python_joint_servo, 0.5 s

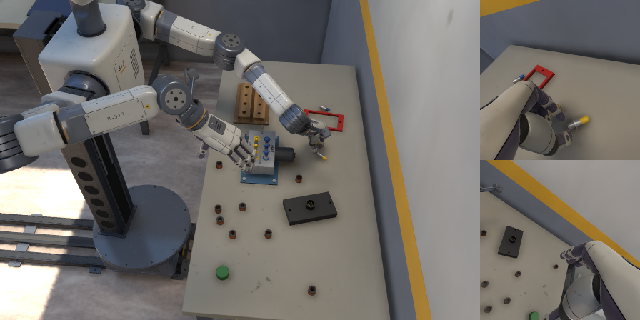R joints -8 122 26 116 102 -60 42, 487 -319 372, 0 0 -100, 100 0 0, 96, tips 15 -12 123, 21 106 124, 4 106 125, -13 107 122, -28 104 102. L joints 78 -4 -96 40 47 -82 116, 731 44 44, 16 -9 -98, -49 -87 0, 7, tips 15 -31 125, 15 -62 126, 6 -43 74, -10 -40 66, -21 -39 59. Torso joints 722. Base. Camera 628 -946 1144, -11 63 -77, 99 17 0
right.servo_j([-0.136, 2.134, 0.458, 2.022, 1.783, -1.053, 0.731])
right.gripper.move(0.096)
right.move_thumb(0.015, -0.012, 0.123)
right.move_index(0.021, 0.106, 0.124)
right.move_middle(0.004, 0.106, 0.125)
right.move_ring(-0.013, 0.107, 0.122)
right.move_little(-0.028, 0.104, 0.102)
left.servo_j([1.366, -0.071, -1.669, 0.690, 0.829, -1.429, 2.023])
left.gripper.move(0.007)
left.move_thumb(0.015, -0.031, 0.125)
left.move_index(0.015, -0.062, 0.126)
left.move_middle(0.006, -0.043, 0.074)
left.move_ring(-0.010, -0.040, 0.066)
left.move_little(-0.021, -0.039, 0.059)
torso.move(0.722)
base.move(0.000, 0.000, 0.000)

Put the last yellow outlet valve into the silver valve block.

right.servo_j([-0.134, 2.130, 0.456, 2.021, 1.782, -1.054, 0.728])
left.servo_j([1.316, 0.057, -1.693, 0.898, 0.691, -1.300, 2.251])
left.gripper.move(0.011)
left.move_thumb(0.015, -0.028, 0.125)
left.move_index(0.015, -0.066, 0.126)
left.move_little(-0.021, -0.040, 0.059)
